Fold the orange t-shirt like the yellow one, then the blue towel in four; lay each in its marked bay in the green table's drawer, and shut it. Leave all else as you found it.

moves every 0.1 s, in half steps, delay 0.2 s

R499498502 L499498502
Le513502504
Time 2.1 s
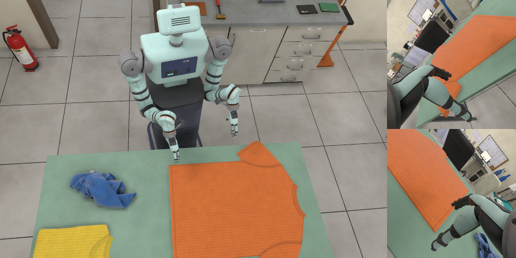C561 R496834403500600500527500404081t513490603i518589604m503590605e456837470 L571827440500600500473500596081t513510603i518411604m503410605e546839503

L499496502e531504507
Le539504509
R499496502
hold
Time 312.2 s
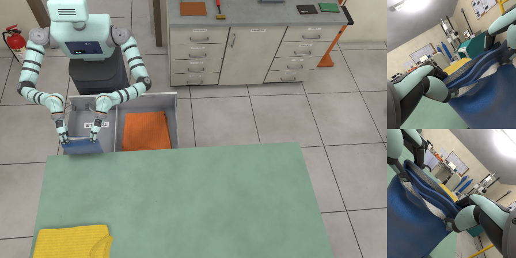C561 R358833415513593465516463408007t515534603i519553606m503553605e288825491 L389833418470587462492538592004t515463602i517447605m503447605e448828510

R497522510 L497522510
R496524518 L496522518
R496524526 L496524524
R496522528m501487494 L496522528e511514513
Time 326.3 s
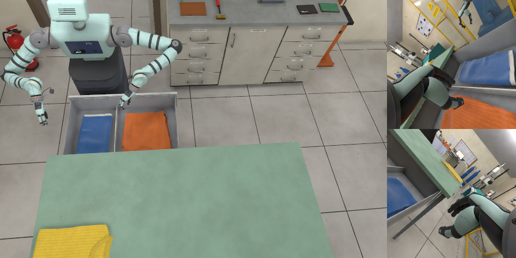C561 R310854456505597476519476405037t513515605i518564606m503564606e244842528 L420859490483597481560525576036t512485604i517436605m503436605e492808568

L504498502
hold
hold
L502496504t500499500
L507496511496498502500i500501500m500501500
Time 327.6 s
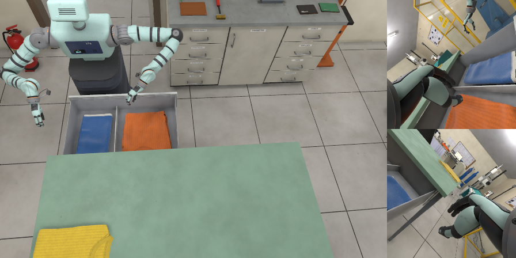C561 R307854455505597475519474405037t513515605i518564606m503564606e243841530 L428859499475590465553543573019t513475603i517444604m504441604e492804589

L518504550481492512500t500497500i500502500m500501500
L516504552481492512500t501485495i500510497m500506498
L511504555481492512500t500498500i500504500m500504500
L509506563483494511500i500502501m500504501
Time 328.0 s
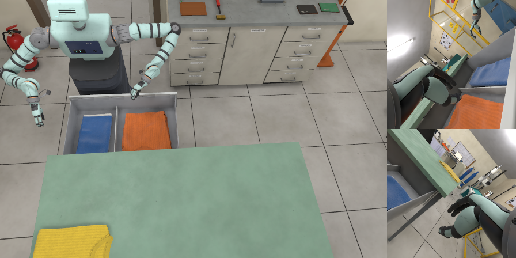C561 R307854455505597475519474405037t513515605i518564606m503564606e243841530 L433860509469582451544558569019t513475604i518444605m504442605e487808607

L506510569485496509500t499504503i500500502m500502502
L502516574487498509500m500504500
L500520574487498509500t501493498i500506498m500503499
L501526564487496509500t500498500i500503500m500503500e477502532
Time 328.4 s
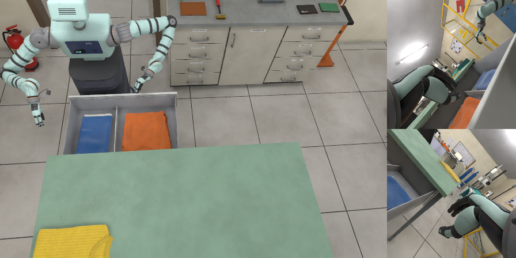C561 R307854455505597475519474405037t513515605i518564606m503564606e243841529 L434862523466572440536569563011t513472604i518448606m504447606e480806622

L496530552489494507500t500495499i500504499m500502500e475518530
L487540537494488503500t501486495i499509497m500505498e465542533
L476550524498484502500t500499501i500503500m500504500
R498498502 L465554515500482500500t500500501i500502501m500504500
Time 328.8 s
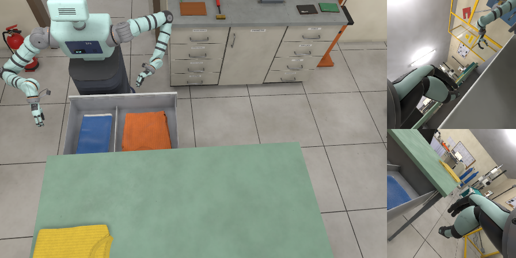C561 R307854455505597475519474405037t513515605i518564606m503564606e243841529 L434868536466564432529576557003t513467604i518453605m504451605e472811630

L461552511502482500500t500501502m500503501
L462544503504482500500t500498500i500504500m500504500
L462538497504482498500t501490497i499507498m500503499
L462530493504484498500t503477489i499516492m500507496
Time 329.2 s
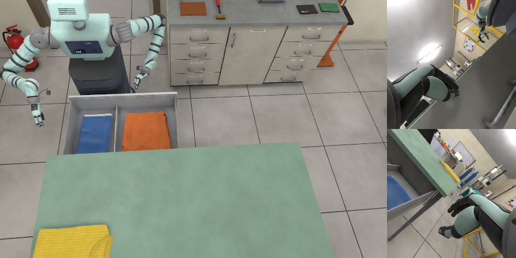C561 R307854455505597475519474405037t513515605i518564606m503564606e243841529 L427880538476564427520577561000t513466604i518455606m504455605e459826638

L463526491504486498500t504473486i498519490m501508495
L463522489502488500500t503482492i499513494m501505498
L465518487502488500500t503492496i501507497m500502499
L469514485504490500500t501501500i499500500m499499501
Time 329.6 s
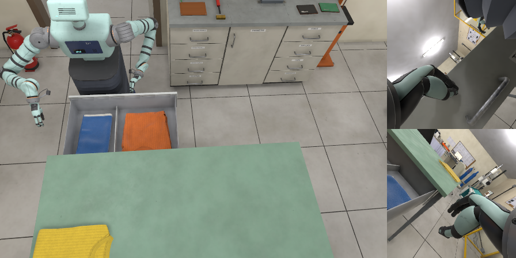C561 R307854455505597475519474405037t513515605i518564606m503564606e243841529 L418887536485566426513576564000t511461603i517458605m504458604e444836641

L473510486502492500500t500503500
L485506493502494500500i499499500
L494500499i500501500
L500498502500500500500t501500500i500501500
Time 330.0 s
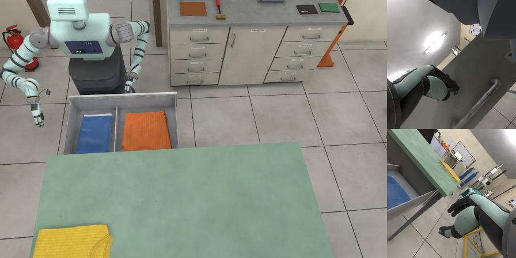C561 R307854455505597475519474405037t513515605i518564606m503564606e243841529 L412891533491567426508575566000t511462603i518457605m503457605e434842641

L502498502
L502498500
L499498492
L498500482
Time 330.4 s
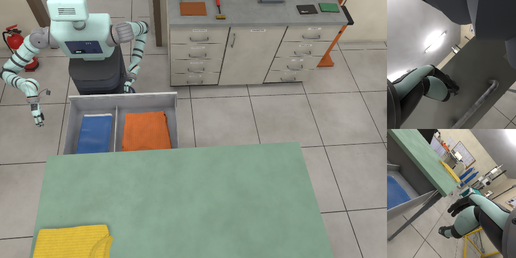C561 R307854455505597475519474405037t513515605i518564606m503564606e243841529 L412891533491567426507574567000t511463603i519457606m503457605e433842641

L498500476
L498500474
L500498472
L503498470
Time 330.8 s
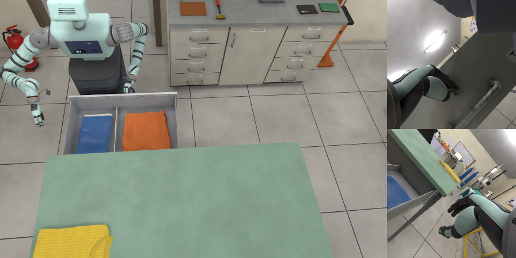C561 R307854455505597475519474405037t513515605i518564606m503564606e243841529 L411891528491567426507574567000t511463603i519457606m503457605e432847638

L503498464498498500500
L503498462
L505496460
L505496460
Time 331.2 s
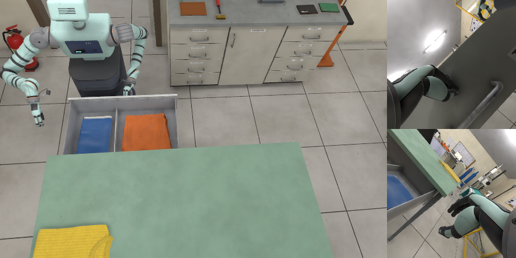C561 R307854455505597475519474405037t513515605i518564606m503564606e243841529 L411892521492566426507575566000t512463603i519458605m504458604e431852634

L506496458500498500500
L504498456t501500499m499498501
L504498454498498500500
L506496452498498500500
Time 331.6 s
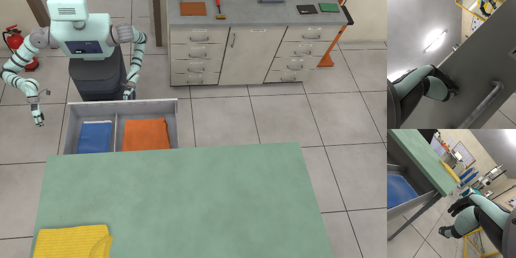C561 R307854455505597475519474405037t513515605i518564606m503564606e243841529 L412891512493566426506575566000t512463603i519458605m504459604e429859627

L506496450
L506498450500498500500
L506498450498496500500m500497501
L506498448
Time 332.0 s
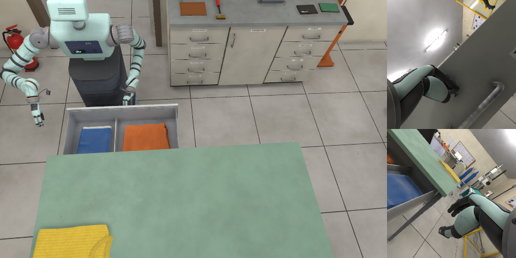C561 R307854455505597475519474405037t513515605i518564606m503564606e243841529 L413891501493566425506575565000t512464602i519458605m503459604e427865618

L507496446
L505496446500498500500
L504498448
L504498448498498500500
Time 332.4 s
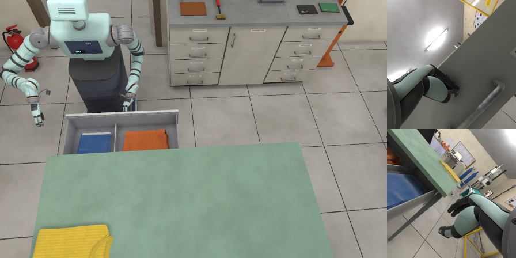C561 R307854455505597475519474405037t513515605i518564606m503564606e243841529 L414891489495565424505576565000t512464602i519458605m503460604e425871608

L505496446
L507496446500498500500
L507498446500498500500
L505498446498498500500
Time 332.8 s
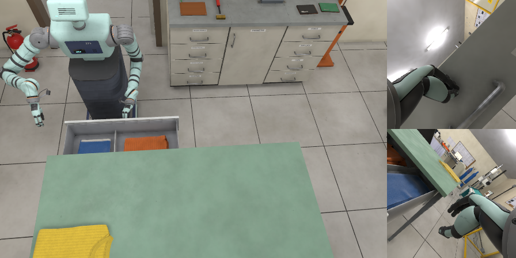C561 R307854455505597475519474405037t513515605i518564606m503564606e243841530 L415891477496564423504577564000t512464602i519458605m503460604e424875596

L506498448498498500500
L506496448500498500500
L504496448500498500500
L504498450
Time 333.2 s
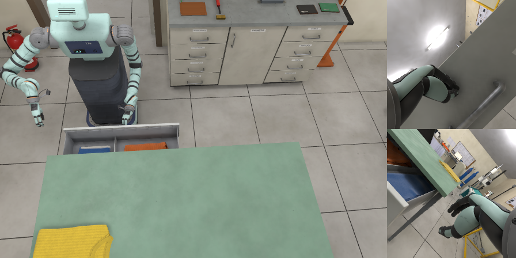C561 R307854455505597475519474405037t513515605i518564606m503564606e243841530 L417892465497563423503577563000t512464602i519458605m503459604e423877585

L506498450498498500500
L506498452
L506496454500498500500
L506496454t500499500
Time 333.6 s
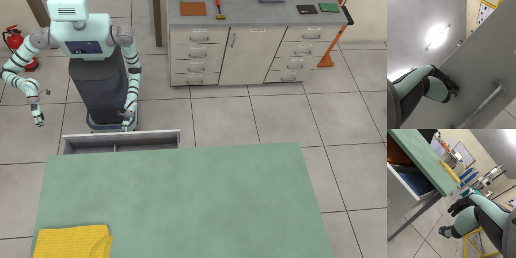C561 R307854455505597475519474405037t513515605i518564606m503564606e243841530 L418892454498563422502578563000t512464602i519458605m503459604e423877574

L504498456500498500500
L503498460
L505496462500498500500
L505496462
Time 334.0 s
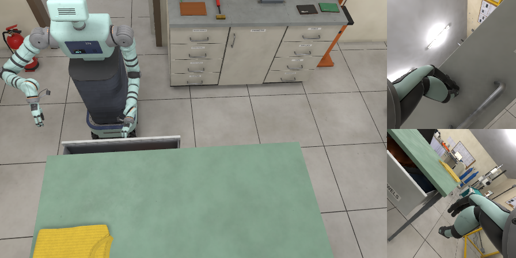C561 R307854455505597475519474405037t513515605i518564606m503564606e243841530 L419892443499562422501578562000t512464603i519458605m503459604e423876564

L505498464498498502500
L505498466
L505496468500498500500
L504496472i500501499
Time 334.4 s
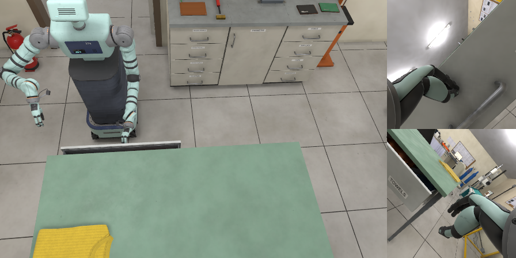C561 R307854455505597475519474405037t513515605i518564606m503564606e243841530 L419892435499562421500579562000t512464603i519458605m503459604e423874555

L502496474
L502496478
L503496486
L502498496i499501500
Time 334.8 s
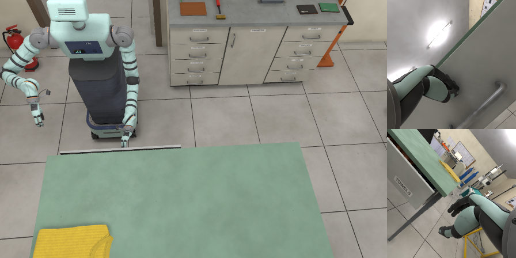C561 R307854455505597475519474405037t513515605i518564606m503564606e243841530 L420891429500562421500579562000t512464603i519458605m503459604e423872549

hold
hold
L500498498
L501498492m500498501
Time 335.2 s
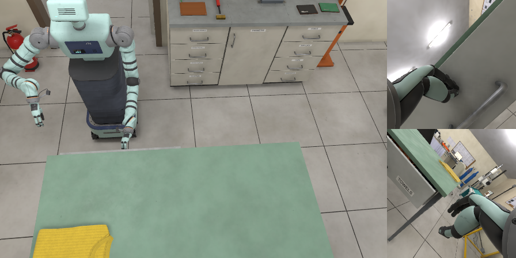C561 R307854455505597475519474405037t513515605i518564606m503564606e243841530 L420891428500562421500579562000t511464603i518457605m503459604e423872549

L501498488500500500500
L501498488
L501498486
L501498484
